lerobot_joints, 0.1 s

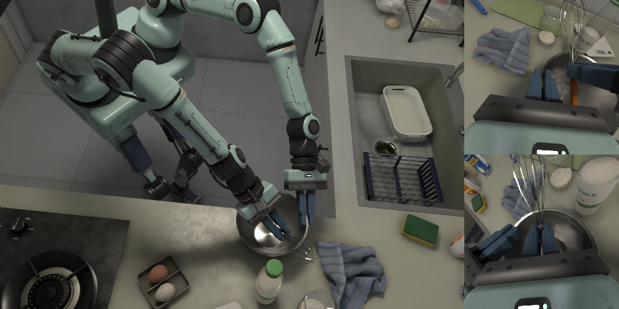R joints -15 45 -11 91 43 -12 148, 580 -110 91, 72 7 -69, -14 -96 -24, 11. L joints -10 59 -3 70 82 20 63, 606 -40 85, 58 -60 -55, -69 -72 6, 9. Torso joints 276. Camera 720 -506 985, -34 45 -82, 76 65 4
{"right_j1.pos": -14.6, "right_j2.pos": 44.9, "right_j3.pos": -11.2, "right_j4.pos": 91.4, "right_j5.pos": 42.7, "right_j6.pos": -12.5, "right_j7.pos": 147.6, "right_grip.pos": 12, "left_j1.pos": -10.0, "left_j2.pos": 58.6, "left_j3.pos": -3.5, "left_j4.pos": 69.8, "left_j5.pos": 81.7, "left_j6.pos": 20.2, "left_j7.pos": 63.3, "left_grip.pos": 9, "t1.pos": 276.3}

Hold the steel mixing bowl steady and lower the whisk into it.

{"right_j1.pos": -13.0, "right_j2.pos": 44.9, "right_j3.pos": -8.9, "right_j4.pos": 92.2, "right_j5.pos": 40.8, "right_j6.pos": -14.9, "right_j7.pos": 148.6, "right_grip.pos": 0, "left_j1.pos": -9.8, "left_j2.pos": 58.8, "left_j3.pos": -3.0, "left_j4.pos": 69.8, "left_j5.pos": 82.3, "left_j6.pos": 19.6, "left_j7.pos": 62.0, "left_grip.pos": 0, "t1.pos": 276.3}
